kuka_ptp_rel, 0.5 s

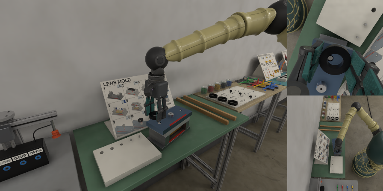R joints 134 18 58 102 -50 -71 -32, 669 58 168, 1 1 -100, 99 13 1, 53. Torso joints 507. Camera 264 410 475, 75 -54 -38, -59 -81 -2

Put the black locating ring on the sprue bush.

PTP_REL {A1 1.20, A2 8.48, A3 -3.49, A4 4.34, A5 -3.08, A6 -0.49, A7 -4.10}
GRIP(42.8)
